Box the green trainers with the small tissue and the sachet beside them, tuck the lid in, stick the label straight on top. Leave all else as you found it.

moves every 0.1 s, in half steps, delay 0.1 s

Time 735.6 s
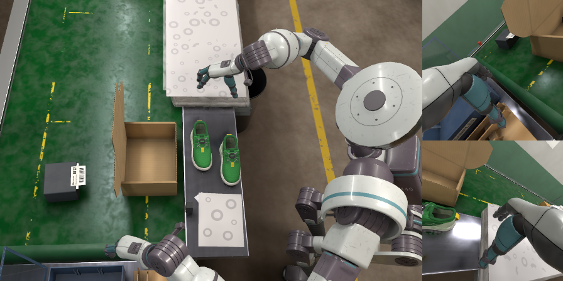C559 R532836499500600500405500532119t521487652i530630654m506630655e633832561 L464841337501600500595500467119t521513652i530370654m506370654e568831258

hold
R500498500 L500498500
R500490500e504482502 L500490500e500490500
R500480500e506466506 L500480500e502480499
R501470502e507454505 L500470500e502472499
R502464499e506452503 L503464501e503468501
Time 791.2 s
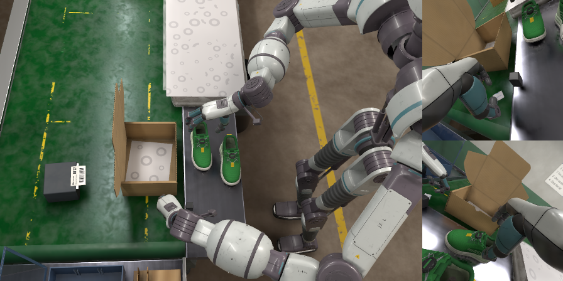C559 R521838455474597499404474492087t521504653i530612655m506612654e604798566 L491863378500600500556500417023t524472633i525413635m509445593e603788308

L499524498
L501536497
L498540497
L499536498
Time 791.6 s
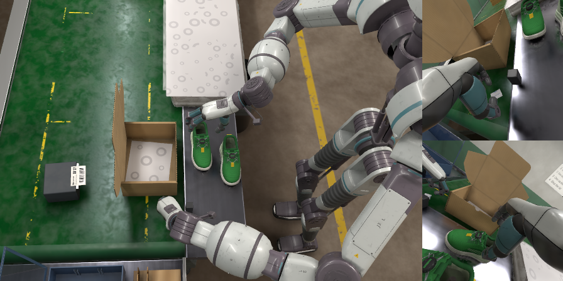C559 R520838455474597499404474492087t521504653i530612655m506612654e604798566 L491869378500600500556500417023t524472633i525413635m509445593e603791311

L499528498t500498500i500501500
L500518500i500502499m500500499
L500514500t500499500i500501500
L502512499t500499500i500501500
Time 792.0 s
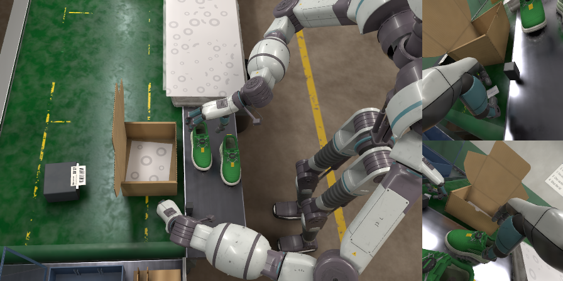C559 R520838455474597499404474492087t521504653i530612655m506612654e604798566 L491873377500600500556500417021t524470633i525413635m509445593e603792312

Lt500497499i500503500m500500497
Lt501495499i501505500m500501496
hold
Li500504500m500500496
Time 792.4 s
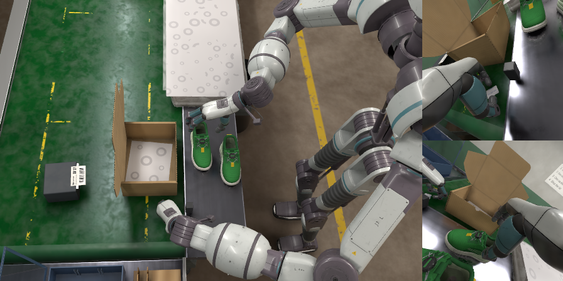C559 R521838456474597499404474492087t521504653i530612655m506612654e604798566 L491874378500600500556501417017t524468632i526416633m509445590e603792312

Lt500497500i500503500m500500496
Lm500500496
Lt500497500i500503501m500500496
Lt500497500m500500496
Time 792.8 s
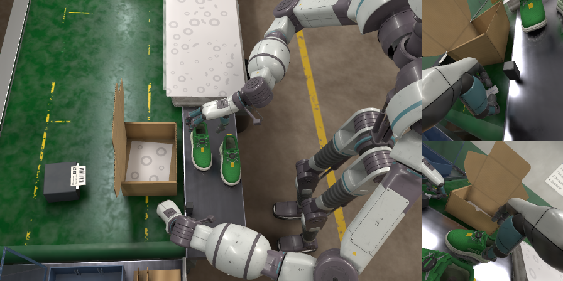C559 R521838455474597499404474492087t521504653i530612655m506612654e604798566 L491874377500600500556500417011t524464632i526420633m509446585e603792312

Lt500497500i500503501m500500496
L502506499t500497500m500500497
L502504499t500497500i500503501m500499498
L502498499t500497500i500503500m500499498
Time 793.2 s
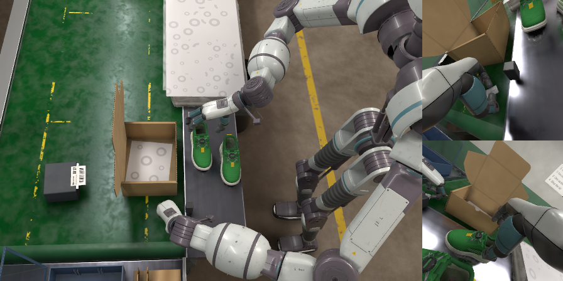C559 R521838456474597499404474492087t521504653i530612655m506612654e604798566 L491874377500600500556500417007t524461632i527423633m509446580e603792312

L502488499t500497500i500503500m500499499
L502476499t500497500i500503500m500499499
L500462500t500497499i500503500e495480484
L500454500t500497499i500503500
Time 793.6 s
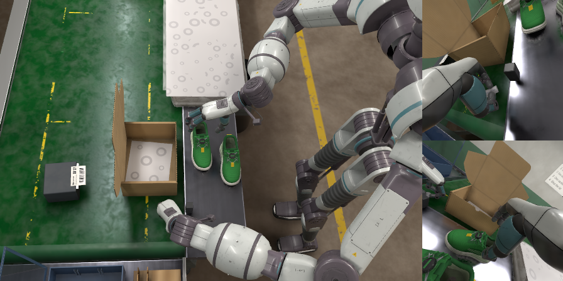C559 R520838455474597499404474492087t521504653i530612655m506612654e604798566 L491870377500600500556500417002t524458632i527427633m509444579e604790310

L499444498t500497499i500503499
L500446500t500497500
L502456499t500497500i500503500
L502474499
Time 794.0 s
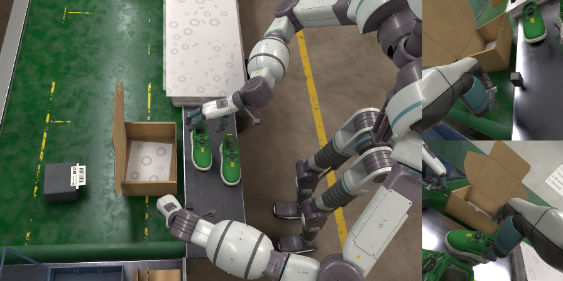C559 R520838455474597499404474492087t521504653i530612655m506612654e604798566 L491861377499600500556500417000t524455631i527429633m509444578e603787307

L500488500t500497500i500503500
hold
Lt501497499i501503499
Lt501497499
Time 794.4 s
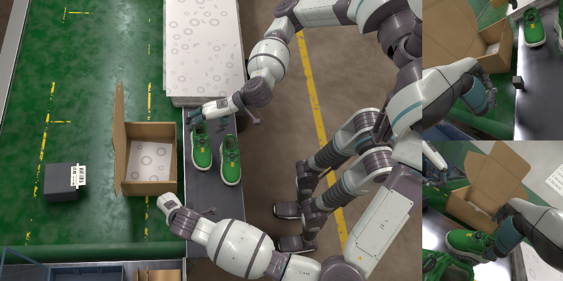C559 R520838455474597499404474492087t521504653i530612655m506612654e604798566 L491857377500600500556500417000t524453632i528431634m509444578e603785306

L499494503500498500500
L497482506498490501500i500503499
L495466512497480502500
L495450519495472503500t500496499
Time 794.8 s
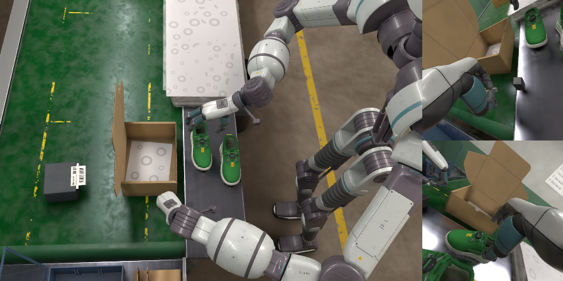C559 R520838455474597499404474492087t521504653i530612655m506612654e604798566 L491855378500600499558500419000t524453632i528431634m509444578e603785306

L495440526494466506500
L490440531492462507500i501504499
L488450535494462506500
L482458541494464506500
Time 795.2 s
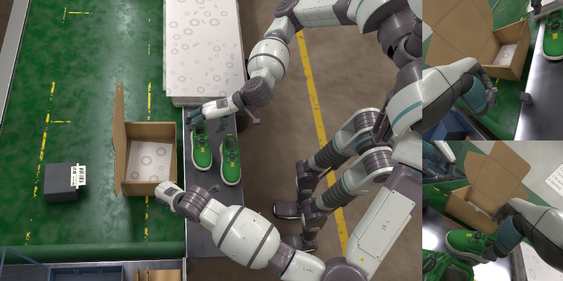C559 R520838455474597499404474492087t521504653i530612655m506612654e604798566 L489844382497600495576499434000t524452632i528431634m509444578e604784305

L477466548492464507500
L472476558492464507500t501495498
L469484567494464506500i500504498
L467490570492464507500
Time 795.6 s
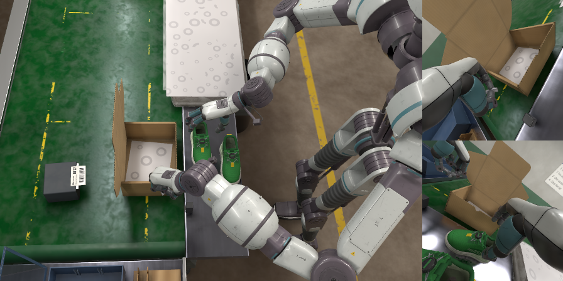C559 R520838455474597499404474492087t521504653i530612655m506612654e604798566 L484837392495599490590500456000t524453632i528432635m509444578e598789313

L465496571491464505500
L466504569491464505500
L468514560493468504500e458522583
L473532548493474504500
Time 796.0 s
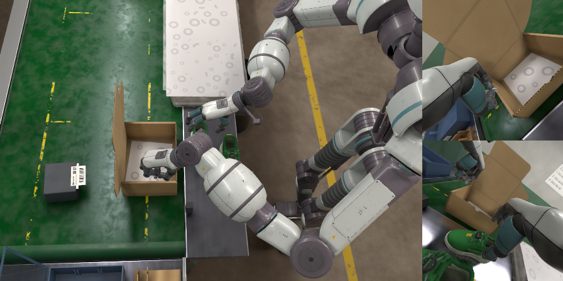C559 R520838455474597499404474492087t521504653i530612655m506612654e604798566 L477835406495599485598502481000t523453632i527432635m509444578e589796330

L478550534493480504500
L483568522495484503500
L486578513498488504500
L491584505498492504500
